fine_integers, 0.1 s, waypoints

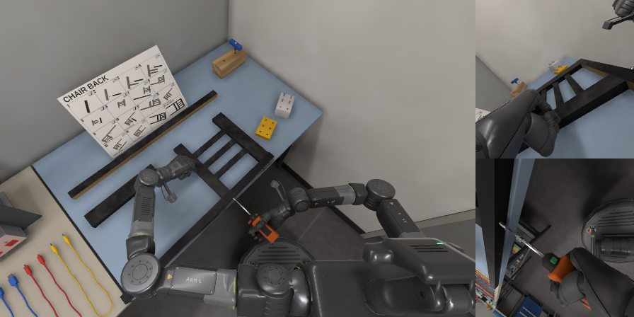R 221 234 12, -63 78 -1, 10 7 -99, 0, tips 14 42 119, 18 57 122, 4 46 120, -12 49 120, -30 61 110. L 466 476 33, 21 -30 -93, -67 64 -36, 0, tips 21 -44 80, 17 -51 125, 6 -43 75, -10 -40 66, -23 -39 60. Base. Camera 106 354 930, 42 -7 -90, -1 -100 7
22137,23445,1158,-14664,-6244,4372,0,1447,4152,11881,1790,5692,12153,441,4561,12037,-1221,4921,11954,-3035,6090,10952,46602,47579,3325,-11648,27790,-5651,0,2132,-4371,8035,1670,-5083,12531,597,-4324,7459,-1015,-3991,6610,-2258,-3879,6016,0,0,0

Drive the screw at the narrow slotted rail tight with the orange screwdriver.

22545,23805,1163,-14666,-6097,4502,0,1722,7239,10199,1951,3881,11503,474,4357,11963,-1216,5042,12044,-2860,5826,10943,46213,46960,728,-11623,28209,-5293,0,2167,-4448,8072,1581,-5404,12508,598,-4324,7450,-1027,-4003,6616,-2257,-3880,6008,8,15,9
